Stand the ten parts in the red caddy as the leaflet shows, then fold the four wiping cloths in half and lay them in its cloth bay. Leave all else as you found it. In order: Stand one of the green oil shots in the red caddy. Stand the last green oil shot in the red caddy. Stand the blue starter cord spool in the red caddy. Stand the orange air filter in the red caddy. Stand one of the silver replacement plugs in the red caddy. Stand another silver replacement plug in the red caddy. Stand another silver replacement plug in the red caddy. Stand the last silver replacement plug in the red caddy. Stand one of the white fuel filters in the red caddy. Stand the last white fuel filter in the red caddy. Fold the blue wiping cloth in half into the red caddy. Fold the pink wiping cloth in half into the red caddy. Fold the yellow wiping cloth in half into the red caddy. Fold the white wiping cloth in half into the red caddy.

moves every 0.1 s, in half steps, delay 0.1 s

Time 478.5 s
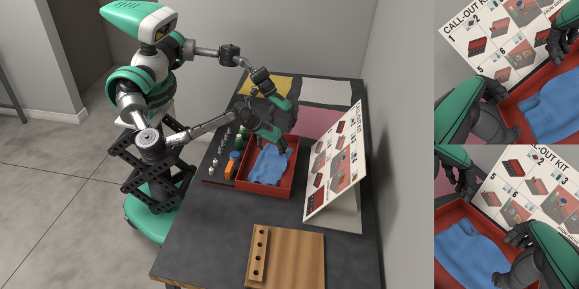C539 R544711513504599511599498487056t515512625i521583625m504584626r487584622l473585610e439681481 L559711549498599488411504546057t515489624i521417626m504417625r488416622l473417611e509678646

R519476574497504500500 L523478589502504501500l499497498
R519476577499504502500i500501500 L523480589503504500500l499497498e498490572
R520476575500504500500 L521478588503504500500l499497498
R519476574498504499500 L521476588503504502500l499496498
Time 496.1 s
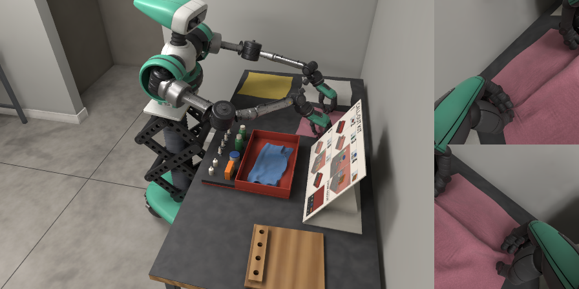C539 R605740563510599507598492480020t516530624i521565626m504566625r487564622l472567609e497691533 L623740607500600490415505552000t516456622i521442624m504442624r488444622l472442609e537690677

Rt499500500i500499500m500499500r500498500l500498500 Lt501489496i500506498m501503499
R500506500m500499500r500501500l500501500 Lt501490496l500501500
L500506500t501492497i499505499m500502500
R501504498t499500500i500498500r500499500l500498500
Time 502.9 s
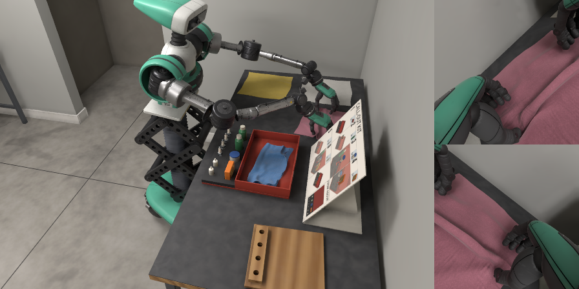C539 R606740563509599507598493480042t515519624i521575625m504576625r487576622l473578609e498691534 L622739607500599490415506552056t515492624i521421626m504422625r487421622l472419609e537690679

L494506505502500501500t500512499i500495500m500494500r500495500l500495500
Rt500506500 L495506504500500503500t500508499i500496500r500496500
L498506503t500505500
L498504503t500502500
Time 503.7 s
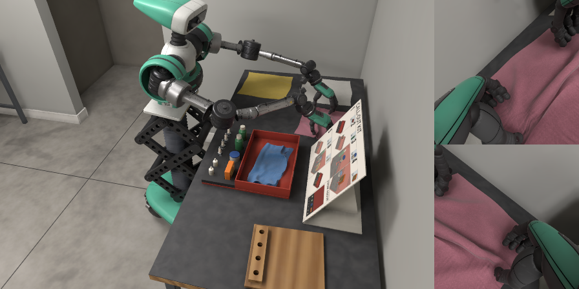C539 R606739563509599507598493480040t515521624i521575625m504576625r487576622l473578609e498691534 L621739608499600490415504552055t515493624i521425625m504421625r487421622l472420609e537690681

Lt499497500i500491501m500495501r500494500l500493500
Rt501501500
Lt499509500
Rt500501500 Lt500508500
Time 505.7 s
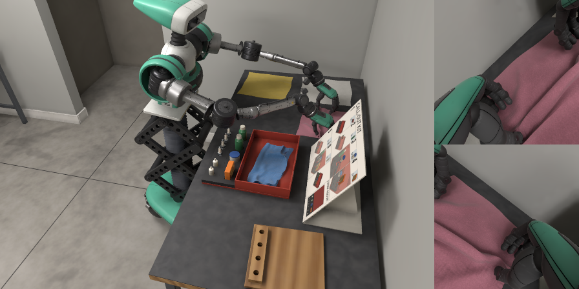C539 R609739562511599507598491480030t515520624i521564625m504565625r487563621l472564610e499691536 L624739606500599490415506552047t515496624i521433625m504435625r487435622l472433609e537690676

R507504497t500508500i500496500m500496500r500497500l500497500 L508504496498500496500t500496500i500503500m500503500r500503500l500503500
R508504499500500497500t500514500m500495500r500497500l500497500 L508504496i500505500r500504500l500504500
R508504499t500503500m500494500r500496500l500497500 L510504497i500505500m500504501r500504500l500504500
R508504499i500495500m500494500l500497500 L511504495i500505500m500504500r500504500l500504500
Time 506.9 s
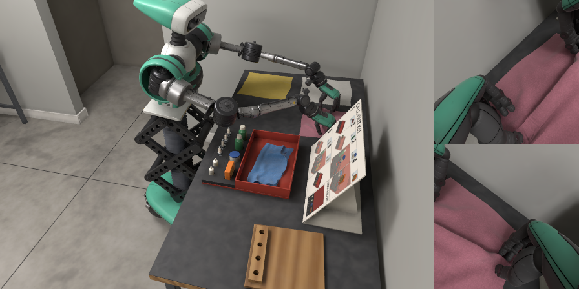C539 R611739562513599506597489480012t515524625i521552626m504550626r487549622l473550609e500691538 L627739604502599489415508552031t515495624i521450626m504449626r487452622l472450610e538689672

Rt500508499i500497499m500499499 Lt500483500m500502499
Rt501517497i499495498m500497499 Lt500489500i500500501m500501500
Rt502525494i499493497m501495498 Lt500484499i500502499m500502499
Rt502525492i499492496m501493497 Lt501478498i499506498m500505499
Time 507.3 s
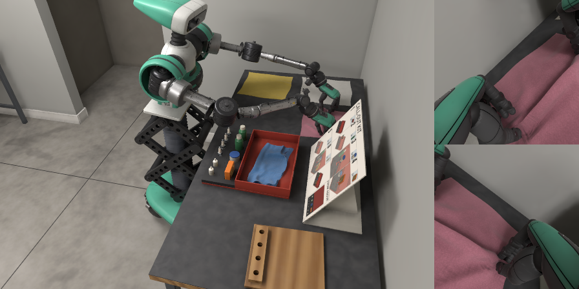C539 R611739562513599506597489480000t515532624i520545624m504547625r487547622l473549609e500691538 L627739604502599489415508552020t515488624i521453624m504452625r487453622l472451610e538689673

Rt502523492i499491496 Lt500485499i499500500m500501499
Lt501481498i499503499m500502499
Lt499497501i501497502m500498501
Lt500492499i501499500m500501500
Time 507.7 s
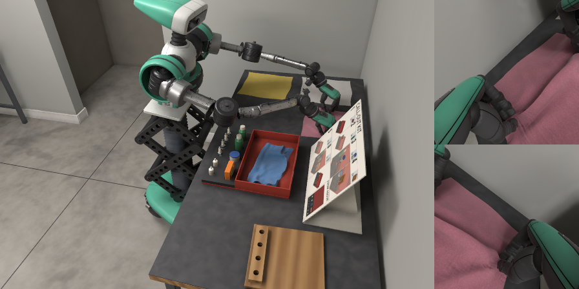C539 R612739562513599506597489480000t514533624i518546624m504545624r487547622l473549609e500691538 L627739604503599488415509552002t516471624i520455624m504455624r487453622l472451610e538690673

Lt501485497i500505498m500503499
Lt502477493i499509496m501505498
Lm501504498
Lt501478493i498509496
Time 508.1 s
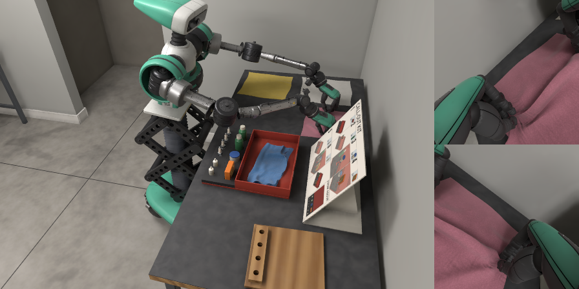C539 R612739562513599506597489479000t514533624i518546624m504545624r487547622l473549609e500691538 L627739604503599488415509552000t516469624i523455624m505455625r487453622l472451610e538690673

Lt501478493
hold
Rt503526491i502488495 Lt501475491i497511495m500505497
R503500500t504526490m500494497 L501500498t502474490
Rt504526490 Li497512494
Rt503527490i501487494 L503500500
R500498500
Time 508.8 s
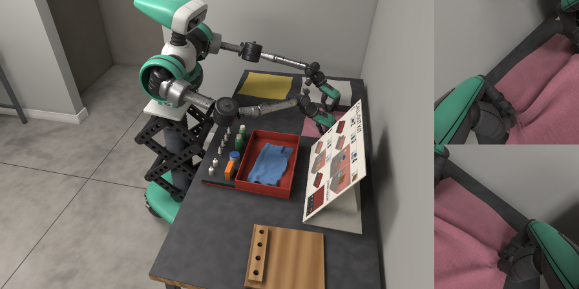C539 R612739561513599506597489479000t515533624i519546624m503545624r487547622l473549609e500691538 L627739604503599488415509552000t516468624i522454624m505455625r487453622l472451610e538689673

hold
hold
Rt503526489
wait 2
R500496500 L500496500
R499492502 L500492500
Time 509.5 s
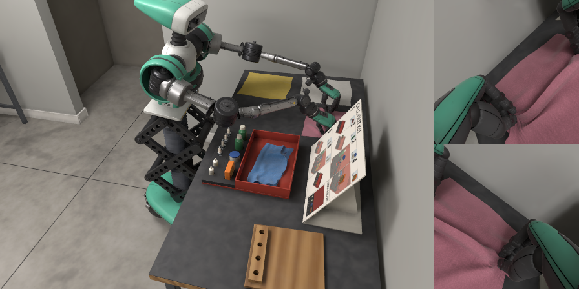C539 R612739561513599506597489479000t515535624i520548625m503545625r487547622l473549609e500690538 L627739604503599488415509552000t517467624i523453624m505455625r487453622l472451610e538689673

R499484502500498500500 L499482502
R498476499 L497474500500498500500
R498466499502498501500 L496466502
R496460502500498503500 L496460502
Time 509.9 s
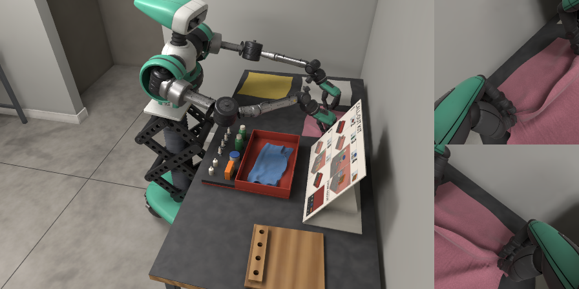C539 R612734561513599507597489481000t515535624i520548625m503545625r487547622l473549609e500689537 L627734604503599488415509551000t517467624i523453624m505455625r487453622l472451610e538688674

R494456501 L496456502
R494454501499498502500 L496454502
R492456501500498503500 L492454504500498503500
R492456501 L490454503
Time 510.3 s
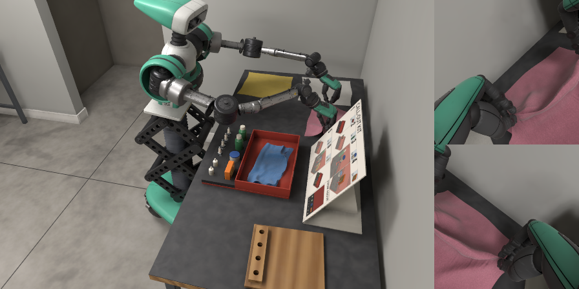C539 R610725562511599507598490482000t515535624i520548625m503545625r487547622l473549609e500685535 L626725605503599488414508551000t517467624i523453624m505455625r487453622l472451610e539685677

R489456502502498501500 L488454504
R488456504 L485456504502498501500
R485456504500498503500 L484458506
R485458504e498478489 L482456505
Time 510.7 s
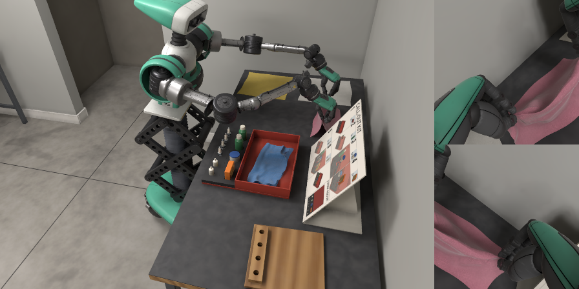C539 R608716562510599507598492483000t515535624i520548625m503545625r487547622l473549609e500682533 L623715606502599489414507550000t517467624i523453624m505455625r487453622l472451610e539682680

R482460505500498503500 L479458505500500503500
R477462506 L474462506e500482522
R472464505 L469466505502498501500
R469466505500500503500 L468466507
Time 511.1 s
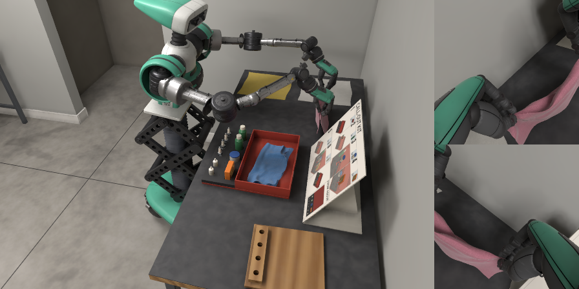C539 R603708563509599508598493484000t515535624i520548625m503545625r487547622l473549609e498679529 L618707607501599489413506549000t517467624i523453624m505455625r487453622l472451610e539678684

R467470506500498503500 L464472506
R464472506 L464472506
R462474505 L461476507
R462476505 L461476507500498503500
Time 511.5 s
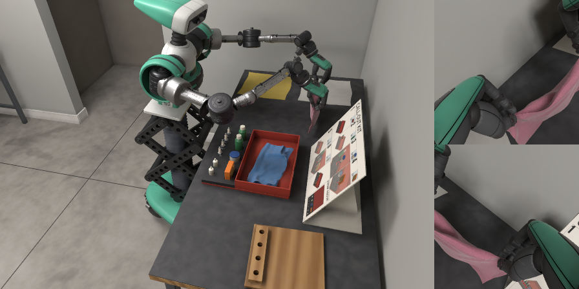C539 R596702565508599508599493484000t515535624i520548625m503545625r487547622l473549609e495678524 L610701608502599490413506549000t517467624i523453624m505455625r487453622l472451610e538678690

R462478505500498503500 L461478507
R464480506 L464478506
R472482505 L468482504
R478484504i499485493 L475486504
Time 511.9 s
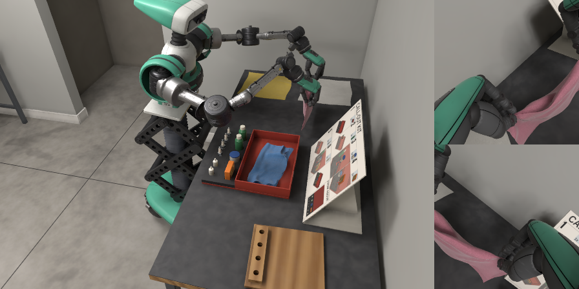C539 R588698566507599508599494485000t515535624i520548625m503545625r487547622l473549609e493678521 L603697610501599490412506548000t517467624i523453624m505455625r487453622l472451610e537677695

R483490503 L483490503
R489494502 L490494500
L496496499
hold
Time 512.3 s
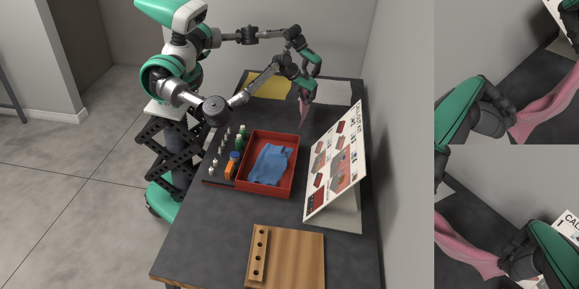C539 R586696566507599508599494485000t516535624i521548625m503545625r487547622l473549609e492678520 L600696610501599490412505548000t517467624i523453624m505455625r487453622l472451610e536677696

hold
hold
hold
hold
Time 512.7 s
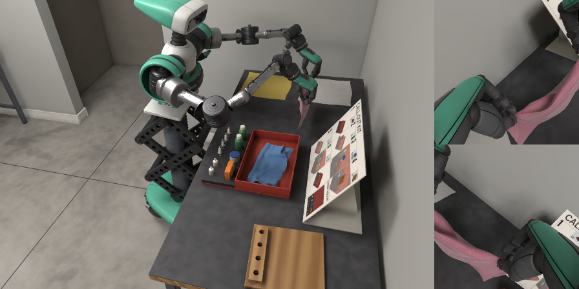C539 R586696566507599508599495485000t516535624i521548625m503545625r487547622l473549609e492678520 L600696610500599490412505548000t517467624i523453624m505455625r487453622l472451610e536677696

hold
hold
hold
hold
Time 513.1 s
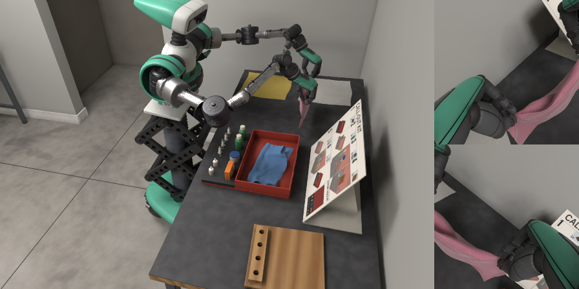C539 R586696566507599508599495485000t516535624i521548625m503545625r487547622l473549609e492678520 L600696610500599490412505548000t517467624i523453624m505455625r487453622l472451610e536677696

R496496499 L494496498
R491492496 L491494496500498500500
R482486490499498502500 L481488492
R475480487 L473484486502498501500
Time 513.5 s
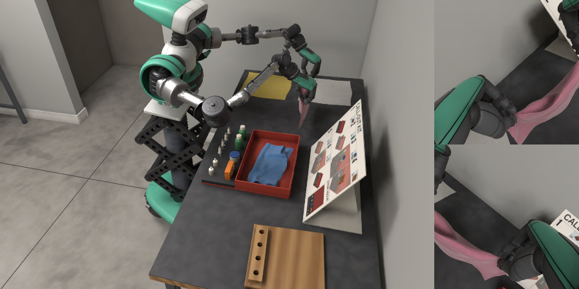C539 R584695565506600508599495486000t516535624i521548625m503545625r487547622l473549609e491677518 L598695609500599490412505547000t517467624i523453624m505455625r487453622l472451610e537676696

R467472481500496503500e480486476 L463480479502496501500e503486495
R460468477e475484470 L457478475500494503500e503484492
R455472471500496503500 L453480470
R454476465499496502500 L453482462502498501500
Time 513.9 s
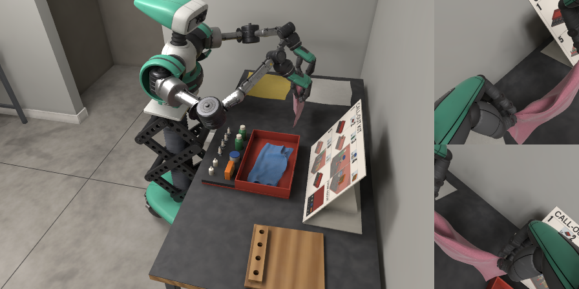C539 R575689559505600508599496488000t516535624i521548625m503545625r487547622l473549609e486675513 L589690603500600490410504544000t517467624i523453624m505455625r487453622l472451610e537674694

R455482459499496502500 L454488458502498501500
R457486457 L456492455
R459494454 L458496451
R460496452 L460500452
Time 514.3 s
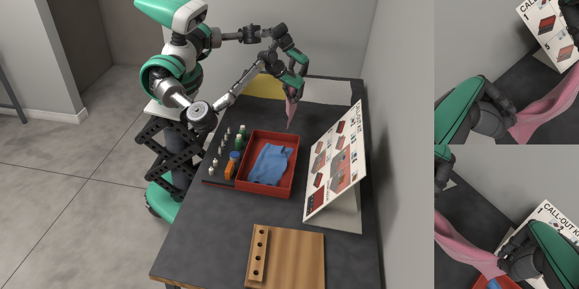C539 R567686551504600507599496490000t516535624i521548625m503545625r487547622l473549609e477675506 L580689594499600491410503544000t517467624i523453624m505455625r487453622l472451610e539673687

R461498451502500501500 L461500451
R460498450 L461500451
R458500451 L461500451e505490462
R460500452 L460502452
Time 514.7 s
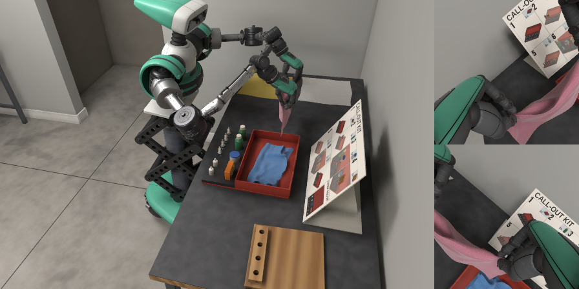C539 R557686540504600508599497489000t516535624i521548625m503545625r487547622l473549609e466676500 L571689583499600491410503544000t517467624i523453624m505455625r487453622l472451610e540672679

R460498452 L460502452
R461498451500500500500 L461500451
R461498451 L461500451
R460498450 L461500451
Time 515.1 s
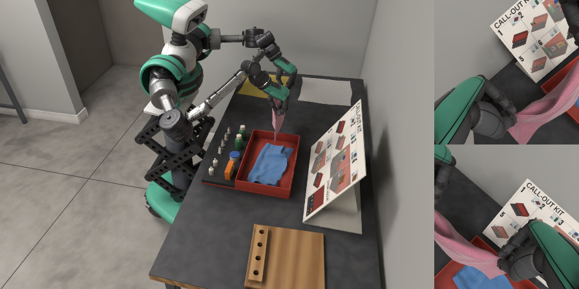C539 R549686529504600508599497489000t516535624i521548625m503545625r487547622l473549609e454675496 L563689572499600491410503544000t517467624i523453624m505455625r487453622l472451610e540671670

R458498451 L461500451
R460500452 L460500450
R461500451 L461502451e493490454
R461500451 L461502451e492488455
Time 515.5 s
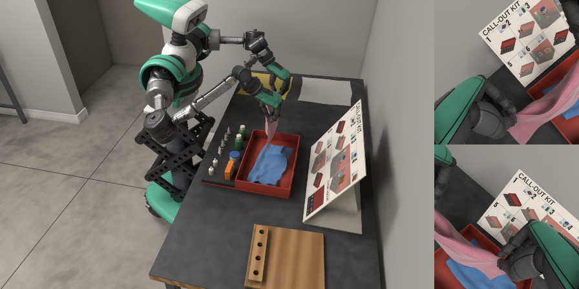C539 R541686520504600508599497489000t516535624i521548625m503545625r487547622l473549609e441673494 L555690563499600491410503544000t517467624i523453624m505455625r487453622l472451610e539670660

R461500451 L464504450
R461502451 L464504450
R462504449 L465504449
R463504448 L463506448498500499500
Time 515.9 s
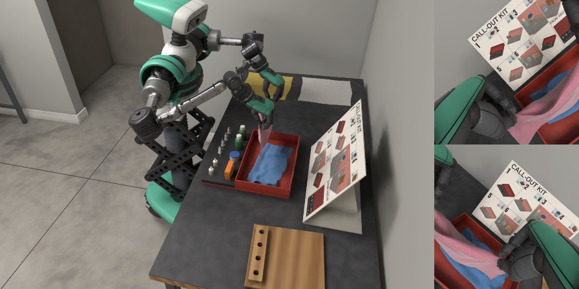C539 R533687510504600508599497489000t516535624i521548625m503545625r487547622l473549609e429669494 L548691552499600491410503544000t517467624i523453624m505455625r487453622l472451610e537668649

R463504448 L462508449e482488453
R464506450 L466512452e483472461
R466514454 L469520457e482468466
R469524461 L473528462e483476471
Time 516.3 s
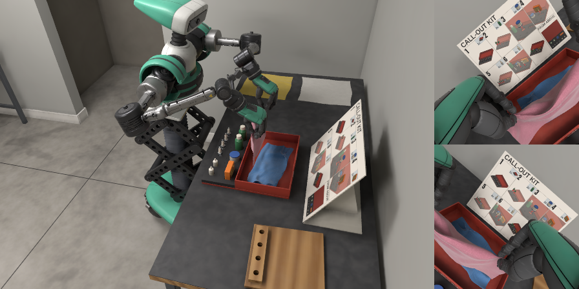C539 R525689499504600508599497490000t516535624i521548625m503545625r487547622l473549609e418664496 L540694542500600491410504544000t517467624i523453624m505455625r487453622l472451610e533664640

R475526473e466488510 L481530475e488478482
R483530486 L489532488e496488492
R493522495 L497524498e500494500
R497516500500500500500 L497516500
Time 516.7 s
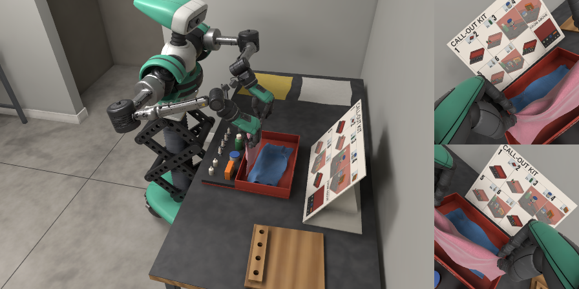C539 R522695495504600508599497490000t516535624i521548625m503545625r487547622l473549609e413663498 L538700538500600490410504544000t517467624i523453624m505455625r487453622l472451610e531661638

hold
R499502502
R500500500
L500500500
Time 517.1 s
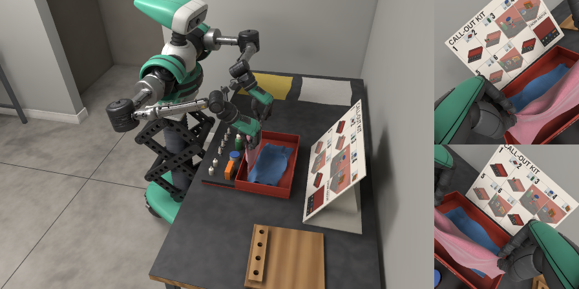C539 R521695495504600508599497490000t516535624i521548625m503545625r487547622l473549609e413662498 L537701538500600490410504544000t517467624i523453624m505455625r487453622l472451610e531661638

hold
hold
hold
hold
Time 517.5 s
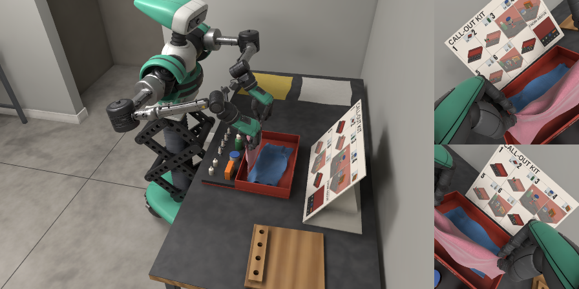C539 R522696495504600508599497490000t516535624i521548625m503545625r487547622l473549609e413662498 L537701538500600490410504544000t517467624i523453624m505455625r487453622l472451610e531661638

hold
hold
hold
hold
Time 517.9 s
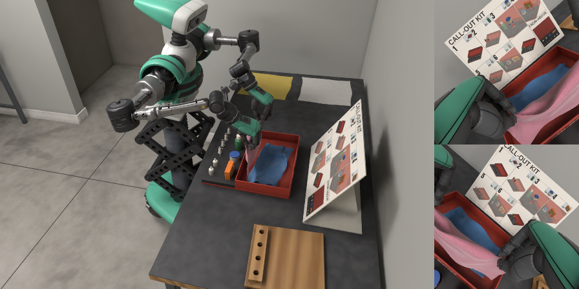C539 R522695495504600508599497490000t516535624i521548625m503545625r487547622l473549609e413662498 L537701538500600490410504544000t517467624i523453624m505455625r487453622l472451610e531661638

hold
hold
hold
hold
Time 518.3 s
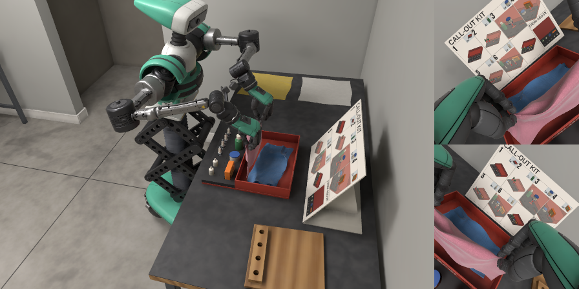C539 R522695495504600508599497490000t516535624i521548625m503545625r487547622l473549609e413662498 L537701538500600490410504544000t517467624i523453624m505455625r487453622l472451610e531661638

hold
hold
hold
R496506502 L504508501
R495514504 L510516500502500501500
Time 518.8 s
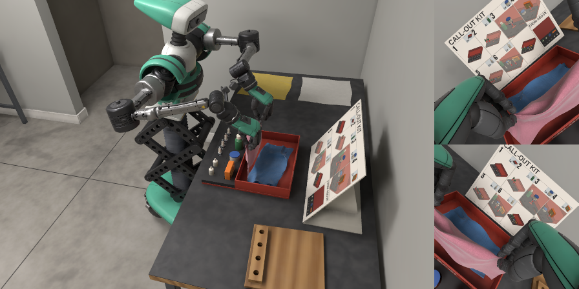C539 R522696495504600508599497490000t516535624i521548625m503545625r487547622l473549609e412662498 L537701538500600490410504544000t517467624i523453624m505455625r487453622l472451610e531661638

R495522507501500498500 L514526500
R497526508 L516532499
R498526506 L516534499
R500526503 L513532499
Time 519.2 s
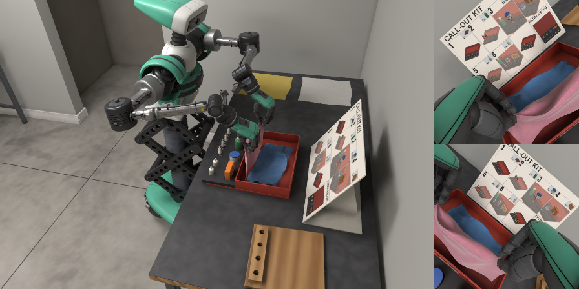C539 R521700496505600508599496490000t516535624i521548625m503545625r487547622l473549609e411661499 L541707538499600491410503544000t517467624i523453624m505455625r487453622l472451610e531665638

R507526500 L511532498
R510526500 L511530498
R514526498 L512528496
R517528497 L514526498
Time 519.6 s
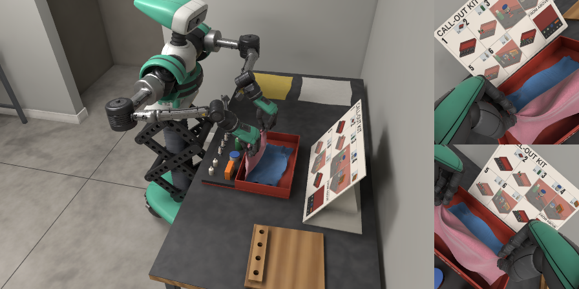C539 R522706496505600508599496490000t516535624i521548625m503545625r487547622l473549609e412662498 L543714537499600491410503544000t517467624i523453624m505455625r487453622l472451610e532668638

R522528493 L516522499
R526528491499500502500 L517522497e500504500
R530530492 L517522497
R533530491 L517520497500500503500
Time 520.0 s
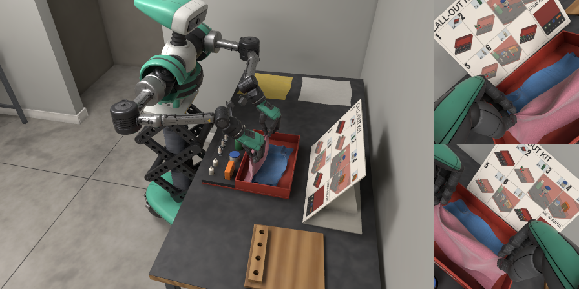C539 R527712495504600508599497490000t516535624i521548625m503545625r487547622l473549609e418666496 L546719537499600491410503544000t517467624i523453624m505455625r487453622l472451610e531670638

R534528490500502500500 L518520498
R534528490 L517520497
R531528490500500500500 L517518497
R529528491 L517518497
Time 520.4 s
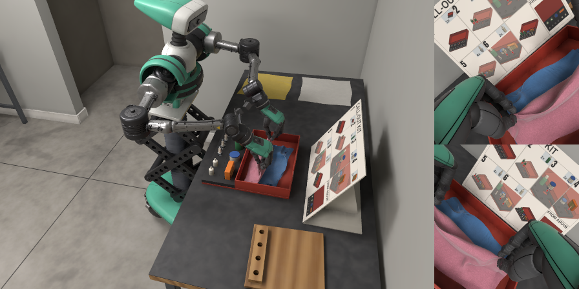C539 R534719493503600509599497489000t516535624i521548625m503545625r487547622l473549609e425670494 L550723536498600492410502544000t517467624i523453624m505455625r487453622l472451610e531672637

R529526491499500502500 L516518499
R527526492 L516518499
R529528493 L515518496502500501500
R527530492500500500500 L516520494
